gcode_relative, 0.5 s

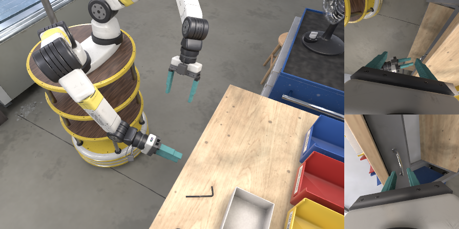R 744 -284 825, 92 20 -34, -35 0 -94, 35. L 656 -106 991, 0 -40 -92, 100 0 0, 92. Camera 938 -680 1676, -30 54 -79, 88 48 0

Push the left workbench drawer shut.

M2
